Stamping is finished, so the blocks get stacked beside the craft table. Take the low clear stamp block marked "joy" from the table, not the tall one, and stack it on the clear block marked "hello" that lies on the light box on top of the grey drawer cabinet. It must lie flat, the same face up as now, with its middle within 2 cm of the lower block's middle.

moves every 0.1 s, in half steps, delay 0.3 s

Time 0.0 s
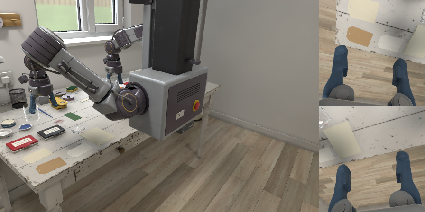C525 R451598516500600500562500579072e511522518 L396601447500600500562500579072e426533401

hold
B501499504
B502498515
B505495529
B507493544
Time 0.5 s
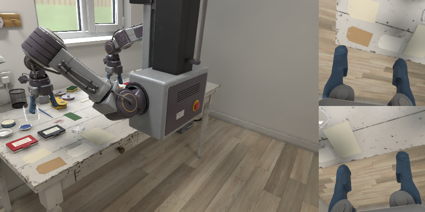C525 R451598516500600500562500579072e511522518 L396601447500600500562500579072e426533401

B509491555
B511490564
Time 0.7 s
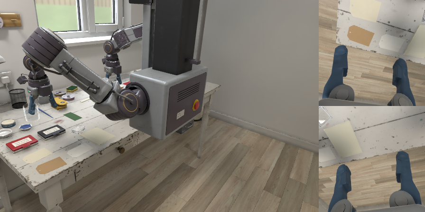C525 R448598514500600500558500581072e507522519 L396601443500600500558500581072e428533398

B512489570
B512488573
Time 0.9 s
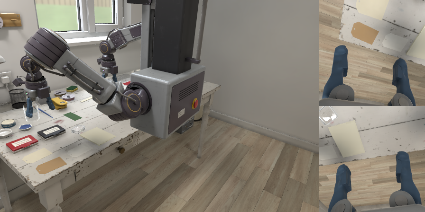C525 R444598512500600500553500585072e505522520 L396601438500600500554500584072e430533396

B512488573
B512489569
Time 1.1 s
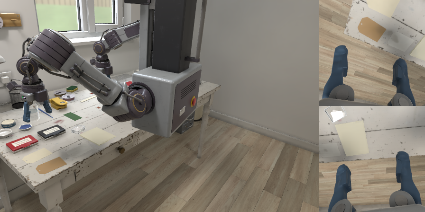C525 R438598508500600500545500589072e498522522 L398601429500600500545500589072e435533391

B511490562
B509492552
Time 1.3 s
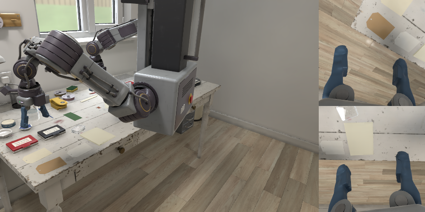C525 R430598501500600500532500595072e485522524 L401601418500600500532500595072e446533384

B506494539
B504496525
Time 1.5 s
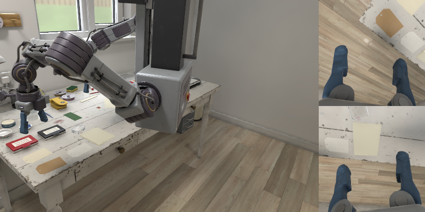C525 R426598497500600500525500597072e481522524 L404601412500600500525500597072e449533383

B502498511
hold
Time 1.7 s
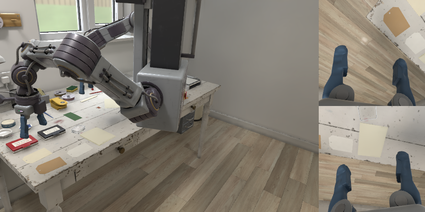C525 R422598493500600500517500598072e475522523 L406601406500600500518500598072e454533380

hold
hold
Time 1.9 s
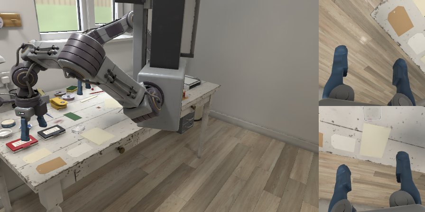C525 R421598491500600500514500599072e472522523 L408601404500600500515500599072e457533379

hold
R495516504500504500500
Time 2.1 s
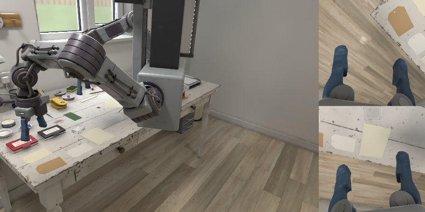C525 R421598491500600500514500599072e471522523 L408601404500600500515500599072e457533379

R488534507500508500500
R481558511500510500500
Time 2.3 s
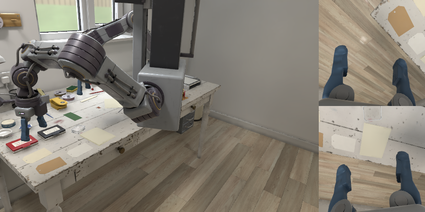C525 R421598491500600500514500599072e472522523 L408601404500600500515500599072e457533379

R473576514500512500500
R469594515500512500500
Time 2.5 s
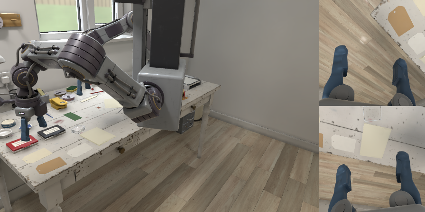C525 R421599491500600500515500599072e471522523 L408601404500600500515500599072e457533379

R468604518501512502500
R472610516501512502500
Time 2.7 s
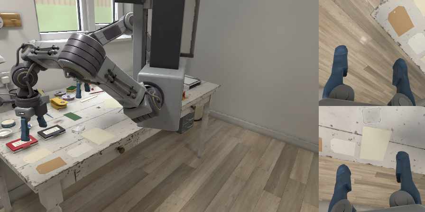C525 R419604492500600500518500598072e469524523 L408601404500600500515500599072e457533379

R476608515501512502500
R483600511499512503500
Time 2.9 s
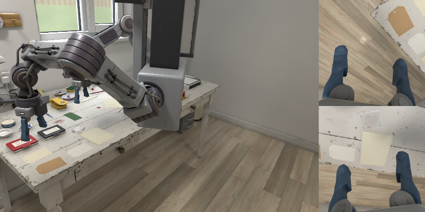C525 R416611493501600500522500598072e465527523 L408601404500600500515500599072e457533379

R488588507499512503500
R492572503498510501500
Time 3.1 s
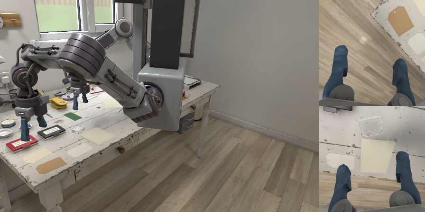C525 R414622495501600500526499597072e458534523 L408601404500600500515500599072e457532379

R494558502500508500500
R498538501
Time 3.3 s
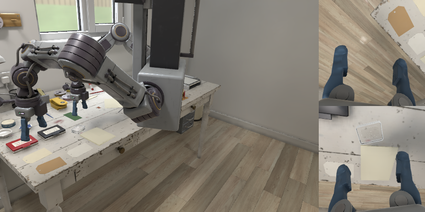C525 R413628496500600500528500596072e456536523 L408601404500600500515500599072e457532379

hold
hold
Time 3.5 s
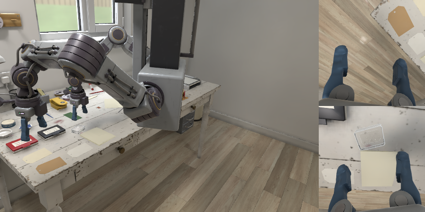C525 R412634496500600500531500595072e453540523 L408601404500600500515500599072e457532379

hold
hold
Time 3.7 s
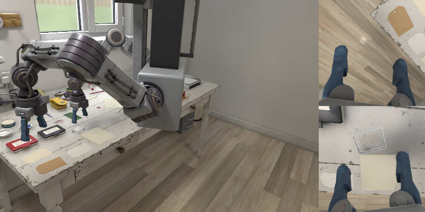C525 R412637496501600500532500595072e452542522 L408601404500600500515500599072e457533379

R492512503
R485526505
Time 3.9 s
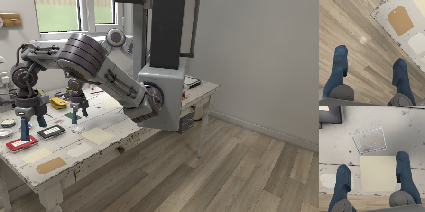C525 R412637496500600500532500595072e452543522 L408601404500600500515500599072e457533379

R479546507
R479558507
R487562505
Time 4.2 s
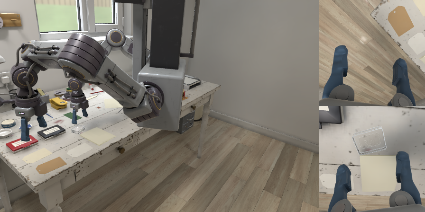C525 R412637496500600500532500595072e451543522 L408601404500600500515500599072e457533379

R493556505
R496544501
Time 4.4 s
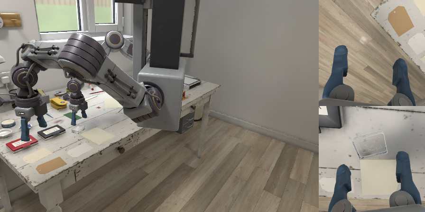C525 R410640497500600500532500595072e450546522 L408601404500600500515500599072e457533379

R498532501
R498520501
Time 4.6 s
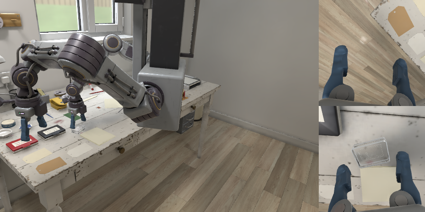C525 R409646497501600500532500595072e448550521 L408601404500600500515500599072e457533379

hold
hold
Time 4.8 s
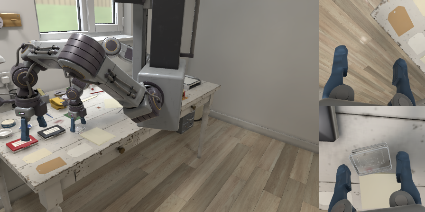C525 R408650497501600500532500595072e447553520 L408601404500600500515500599072e457532379

R502500499501500502460
R502500499501500502460
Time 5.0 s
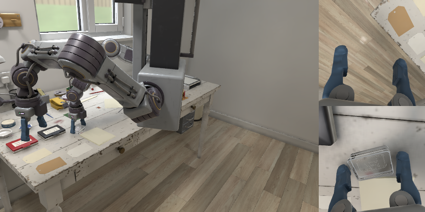C525 R408652497500600500532500595072e446554520 L408601404500600500515500599072e457533379

R500500500500500500460
R500500500500500500460
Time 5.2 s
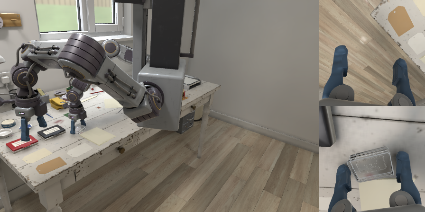C525 R408652497500600500532500595072e446554520 L408601404500600500515500599072e457533379

R500500500500500500460
R500500500500500500490
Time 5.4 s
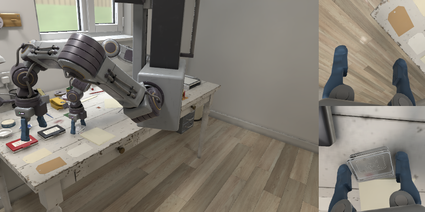C525 R408652497500600500532500595067e446554520 L408601404500600500515500599072e457533379

R500500500500500500490
R500500500500500500490
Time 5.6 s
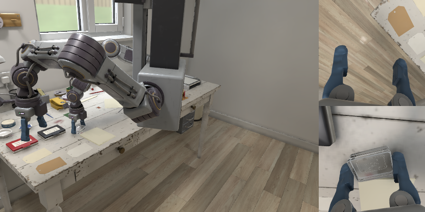C525 R408652497500600500532500595060e446554520 L408601404500600500515500599072e457533379

hold
hold
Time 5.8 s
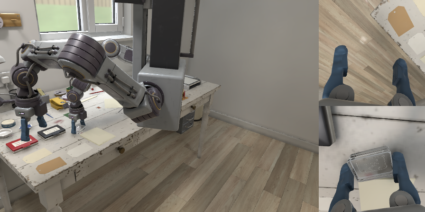C525 R408652497500600500532500595059e446554520 L408601404500600500515500599072e457533379

hold
hold
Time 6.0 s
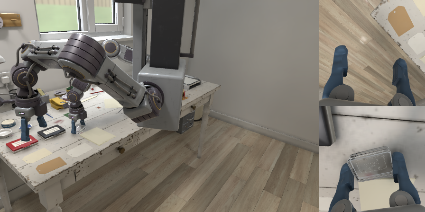C525 R408652497500600500532500595059e446554520 L408601404500600500515500599072e457533379

R500486500
R500468500
R500444500500502500500
R499424503
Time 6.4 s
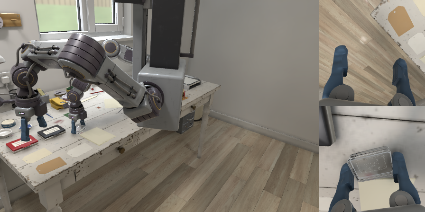C525 R408652497500600500532500595059e446554520 L408601404500600500515500599072e457533379

R501404508500504500500
R502390518499506498500
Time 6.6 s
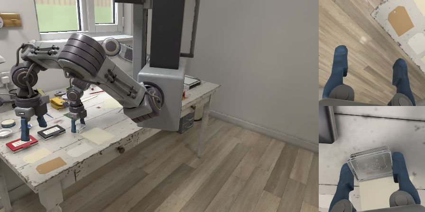C525 R408649497499600500532500595059e447553520 L408601404500600500515500599072e457533379

R505386538499508498500
R509392561499508498500
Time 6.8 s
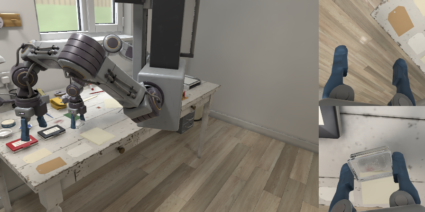C525 R408643498499600500533500594059e448549521 L408601404500600500515500599072e457533379

R512404581499508498500
R514418597500508500500
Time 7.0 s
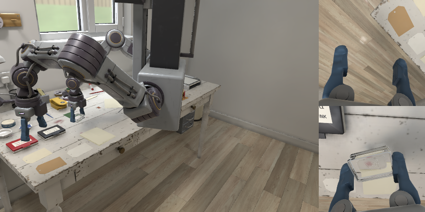C525 R408634499499600500534500594059e451544523 L408601404500600500515500599072e457533379

R516432609500508500500
R517442617502508499500
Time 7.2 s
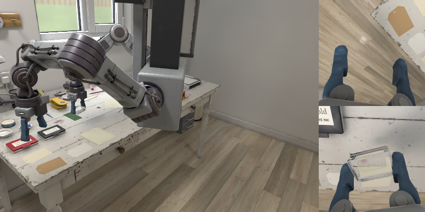C525 R409626504499600500536501593059e455538526 L408601404500600500515500599072e457533379

R518450621501508497500
R518456621501508497500
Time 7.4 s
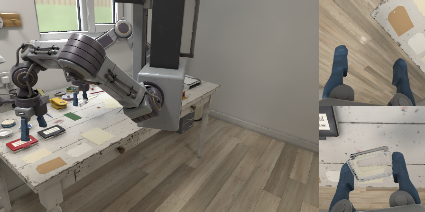C525 R410619512499600499538501592059e459533530 L408601404500600500515500599072e457533379

R518462615499508498500
R516466605500508500500
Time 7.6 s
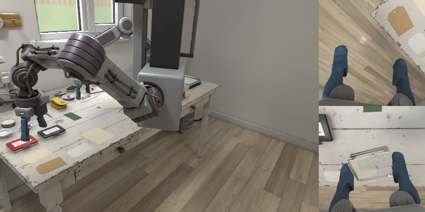C525 R411615521499600500540501591059e463530535 L408601404500600500515500599072e457533379

R513472589
R509476573502506499500
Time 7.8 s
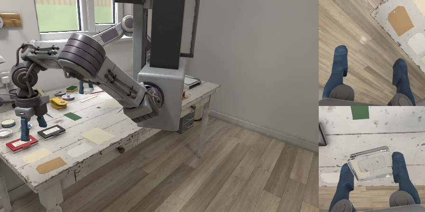C525 R413611530500600499542501591059e467528539 L408601404500600500515500599072e457533379

R507484549
R503490526502504499500
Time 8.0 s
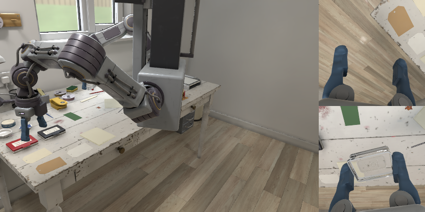C525 R414608538500600499544501590059e470527543 L408601404500600500515500599072e457533379

hold
hold
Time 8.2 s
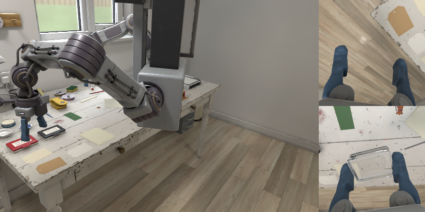C525 R415606544500600499545501589059e472526545 L408601404500600500515500599072e457533379

hold
hold
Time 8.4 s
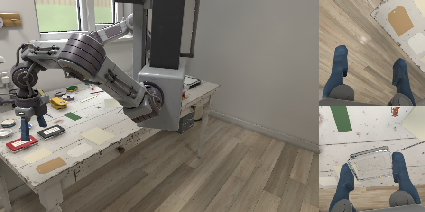C525 R415606546500600500546500589059e473526545 L408601404500600500515500599072e457533379

B500498500
B499494499
B497490499
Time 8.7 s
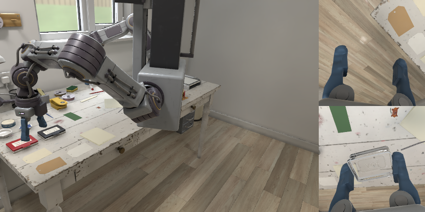C525 R415606546500600500547500588059e473526545 L408601404500600500515500599072e457533379

B496485499
B496481498
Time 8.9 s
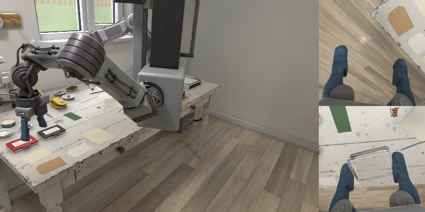C525 R415606547500600500547500588059e473526545 L408601404500600500515500599072e457533379

R501500502 B495477497
B494473497
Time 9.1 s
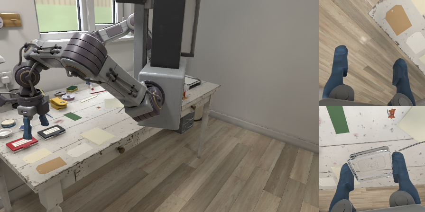C525 R417606550500600500547500588059e475526549 L409601408500600500515500599072e459533383

B493468497
B492464497
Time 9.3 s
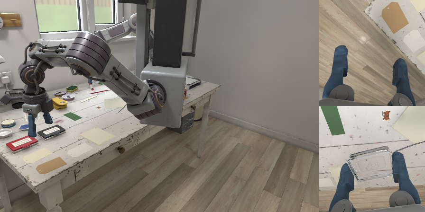C525 R418606554500600500547500588059e475526551 L410601411500600500515500599072e459533385

B491461496
B490458496
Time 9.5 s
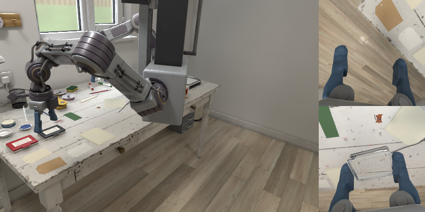C525 R421606560500600500548500588059e478526557 L412601418500600500516500599072e461533391

R500500500 B490454496
B489451495
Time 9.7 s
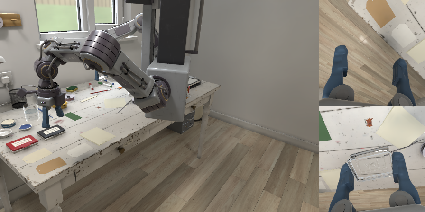C525 R424606568500600500548500588059e481526564 L415601426500600500516500599072e463533398

B488448495
B487445495
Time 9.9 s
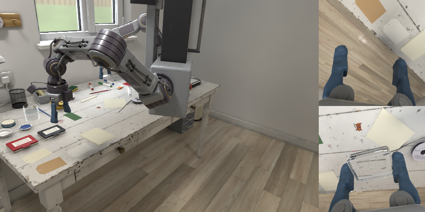C525 R429606578500600500549500587059e485526573 L418601435500600500517500599072e466533407

B487442494
B487439494
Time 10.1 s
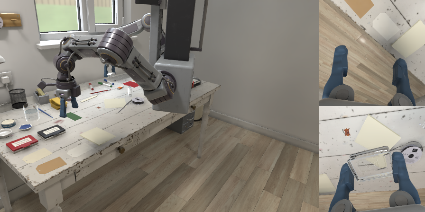C525 R433606589500600500549500587059e490526583 L422601447500600500518500598072e470533418

B486437494
B485434494
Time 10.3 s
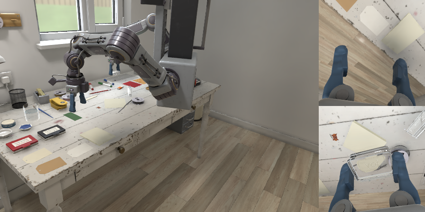C525 R439606601500600500550500587059e495526595 L426601459500600500518500598072e474533429

B484433493
B484431493
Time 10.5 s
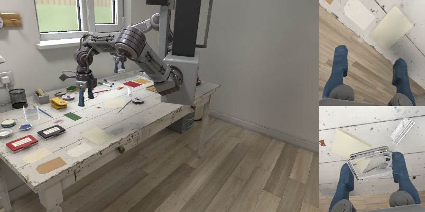C525 R445606615500600500551500586059e501526608 L431601473500600500519500598072e478533442

B484430493
B484428493
